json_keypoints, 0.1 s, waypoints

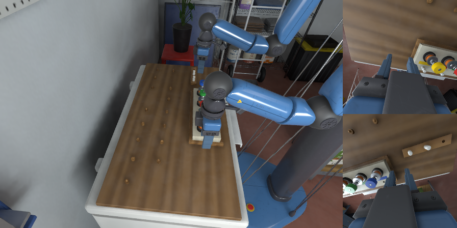R 466 -210 133, 0 1 -100, -11 -99 -1, 28. L 453 234 123, 0 0 -100, 5 -100 0, 44. Base. Camera 541 684 654, 5 -72 -69, -100 -10 2
{"right": {"points": [466.5, -211.8, 253.1, 469.0, -186.7, 133.4, 463.6, -234.3, 132.8]}, "left": {"points": [452.9, 234.4, 243.2, 454.1, 202.1, 123.4, 451.1, 265.8, 123.1]}, "base": [0.0, 0.0, 0.000]}

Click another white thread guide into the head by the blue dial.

{"right": {"points": [490.4, -284.7, 230.6, 493.0, -261.1, 110.6, 487.6, -308.6, 110.6]}, "left": {"points": [453.1, 234.3, 242.1, 454.3, 202.0, 122.2, 451.3, 265.7, 122.0]}, "base": [0.2, 0.0, 0.001]}
